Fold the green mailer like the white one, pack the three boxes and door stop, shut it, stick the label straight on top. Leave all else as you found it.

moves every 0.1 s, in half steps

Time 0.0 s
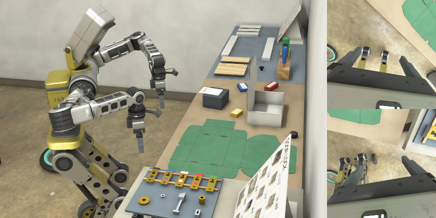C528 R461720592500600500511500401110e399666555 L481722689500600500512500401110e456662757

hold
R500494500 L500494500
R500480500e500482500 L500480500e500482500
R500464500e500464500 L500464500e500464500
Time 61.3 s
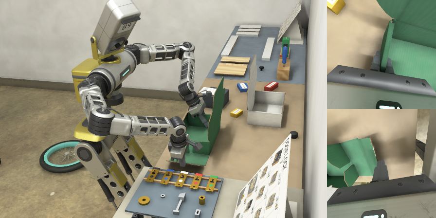C528 R503742584509596527469529409000e434668548 L539750674547587485468501405009e518678750

R516512539536498487500
R516506537528500489500
R513482531513500491500
R514466528503500492500
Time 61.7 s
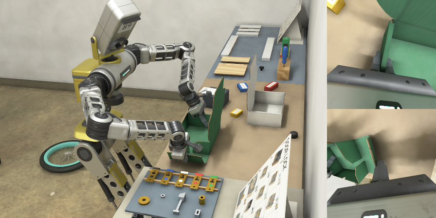C528 R506742591515590542472544415000e432671547 L539750674547587485468501405009e518678750

R512462524499500493500e501480502
R514462525498500494500
R516464528495500494500
R517468532495500491510
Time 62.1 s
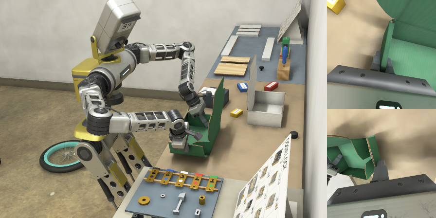C528 R508732597520590539474543414000e433667548 L539750674547587485468501405009e518678750

R521472537496500490506
R523476539498500489512
R523480539498500486500
R524488540501498483522
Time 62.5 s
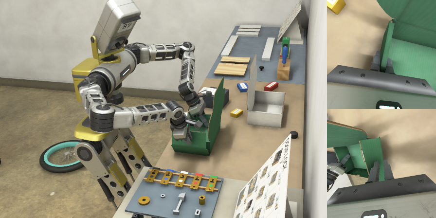C528 R512727606529588537479544413028e436665549 L539750674547587485468501405009e518678750

R525500542503498482500
R524510540504498480518
R521520540506498482500e515506505
R520526538507496483506
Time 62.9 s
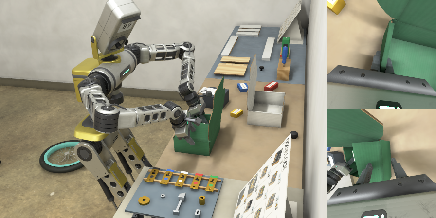C528 R517729615540582541487549414060e439666550 L539750674547587485468501405009e518678750

R519532534507496483500
R518534530500498487491
R514532525485504495500
R510530515474510501494
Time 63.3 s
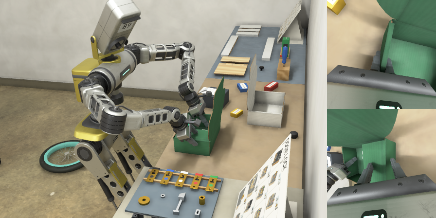C528 R520735621547580537490546412046e444669552 L539750674547587485468501405009e518678750

R508524506469512503500
R506522498466514506495
R506524495466516503500
R506530495467516502497
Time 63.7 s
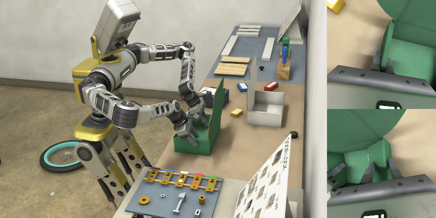C528 R520739621548587511480523405039e454668557 L539750674547587485468501405009e518678750

R506534495466516500500
R507540496467516502500
R506544498473514502500
R503538495481510503486
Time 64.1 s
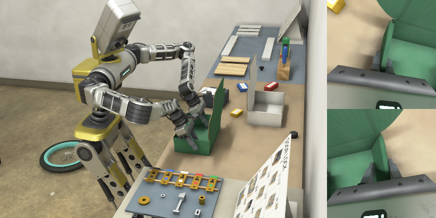C528 R521746620548587485469501405029e466670567 L539750674547587485468501405009e518678750

R499524490491506502500
R499514493500500503490
R497510487501500502490
R497506487500500503490
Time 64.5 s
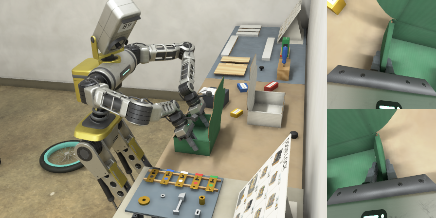C528 R521746619549586485468502405023e466671567 L539750674547587485468501405009e518678750

R497504487498500504490
R498502489495500504490
R499504490495500504490
R501504492495502504490
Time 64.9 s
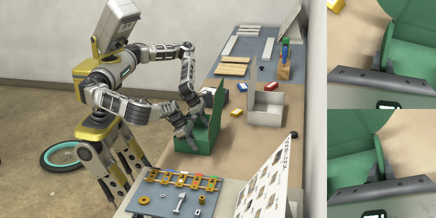C528 R520746618549586486468503405017e465671566 L539750674547587485468501405009e518678750

R499504493495502504491
R500504494494500502492
R500506494494500502492
hold
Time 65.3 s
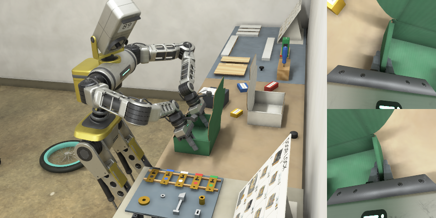C528 R520746618548586485468501405011e465671566 L539750674547587485468501405009e518678750

hold
hold
R502506499500500503497
R502506499500500503497
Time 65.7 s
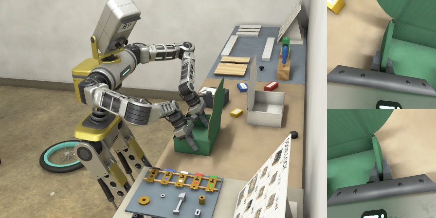C528 R520746617548586484468501405009e465670566 L539750674547587485468501405009e518678750

hold
hold
R503512500
R503520500
R502528499
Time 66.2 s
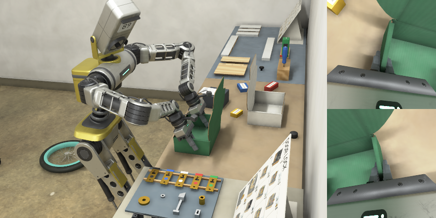C528 R520746617548586484468500405010e465671566 L539750674547587485468501405009e518678750

R502536499
R501542502
R501542502
R501542502
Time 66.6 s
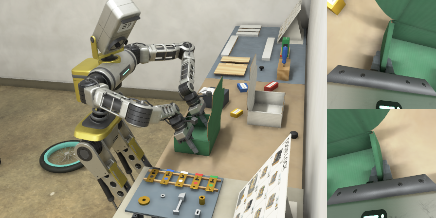C528 R520749617548586483468499405010e466673567 L539750674547587485468501405009e518678750

R500542500
R500542500
hold
hold
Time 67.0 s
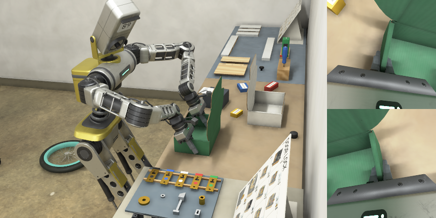C528 R520750617547587483468500405010e466673567 L539750674547587485468501405009e518678750

hold
hold
R503538500500500500509 L503522497499500498510
hold
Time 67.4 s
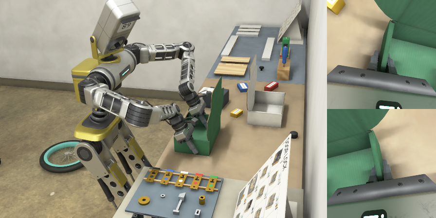C528 R520750617547587484468500405018e466673567 L539750674547587484468500405019e518678750

hold
hold
hold
hold
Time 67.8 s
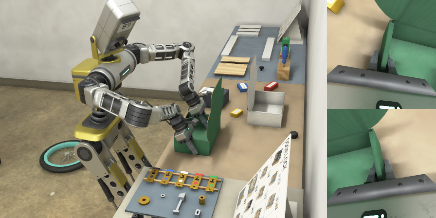C528 R520750618546588486468501405018e465673567 L539750674546587484468500405019e518678750

R502514496e507504508 L500500500
R499472498e503476500 L496458501
R494428500 L494414505497496497500
R492398499 L491396511496492498500
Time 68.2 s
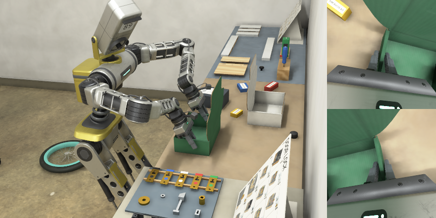C528 R519743618546587485468500405018e465668566 L538741675547587484469499405019e517674753

R477406488501506502503 L494418526491478505509
R451432468508516512500 L502456551479456513500
R430452452513526518503 L509482569472438516507
R420464445515530521500 L509494574470432518500
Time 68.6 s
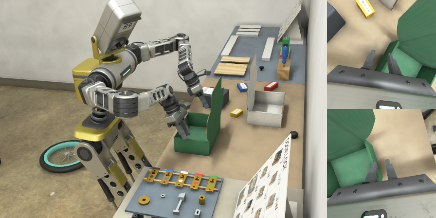C528 R507725610536592485455503411024e455659559 L538728687544589486506482402035e512670764

R418470442517532522503 L507498573469432519508e454500566
R415474441517532525500 L507498573468434517500e448498566
R413472443517532525503 L509496572469434516508e446502560
R413472443517532525500 L512496569470434518500e448504553
